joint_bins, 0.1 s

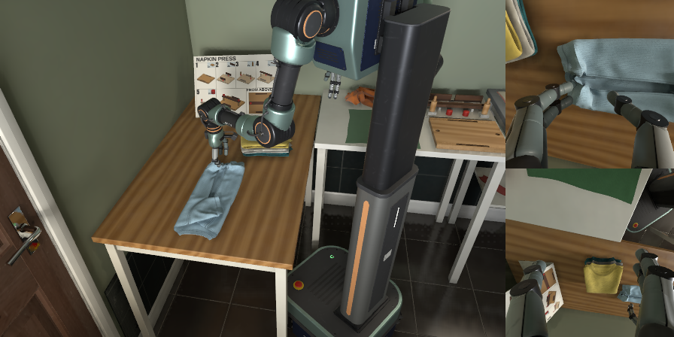R joints -17 23 130 27 -99 -124, 350 -267 1032, 17 11 -98, -77 64 -6, 126, tips 0 -75 146, 12 74 147, -12 74 146. L joints 5 5 81 14 -80 -57, 464 241 869, 10 -14 -99, -57 80 -17, 49, tips 0 34 145, 12 -32 147, -12 -32 147. Torso joints 919. Base. Camera -578 935 1740, 62 -51 -60, -66 -75 -5

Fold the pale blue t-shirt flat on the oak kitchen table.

128 128 128 128 128 128 255 128 128 128 128 128 128 128 128 128 133 123 121 120 128 129 97 128 128 128 128 128 128 128 129 128 128 128 128 128
